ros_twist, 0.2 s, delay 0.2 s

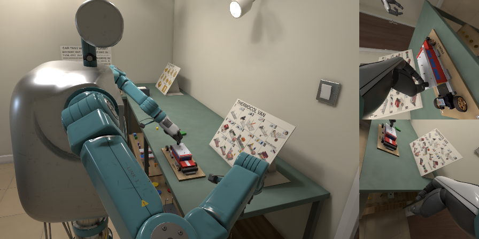R 446 -274 113, 0 0 -100, 69 72 0, 8, tips 16 30 124, 15 63 125, 7 44 75. L 410 257 91, 50 27 -83, -45 90 2, 0, tips 11 -38 123, 16 -55 125, 6 -44 65. Base. Camera 76 -756 600, 30 89 -35, 95 -30 4

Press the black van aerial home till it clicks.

right_twist: {linear: {x: 0.000, y: 0.000, z: 0.000}, angular: {x: 0.00, y: 0.00, z: 0.00}}
right_gripper: {position: 0.008}
right_thumb: {thumb_x: 0.000, thumb_y: 0.000, thumb_z: 0.000}
right_index: {index_x: 0.000, index_y: 0.000, index_z: 0.000}
right_middle: {middle_x: 0.000, middle_y: 0.000, middle_z: 0.000}
left_twist: {linear: {x: -0.003, y: -0.004, z: -0.002}, angular: {x: 0.00, y: 0.00, z: 0.00}}
left_gripper: {position: 0.000}
left_thumb: {thumb_x: 0.000, thumb_y: 0.000, thumb_z: 0.000}
left_index: {index_x: 0.000, index_y: 0.000, index_z: 0.000}
left_middle: {middle_x: 0.000, middle_y: 0.000, middle_z: 0.000}
cmd_vel: {linear: {x: 0.000, y: 0.000}, angular: {z: 0.00}}
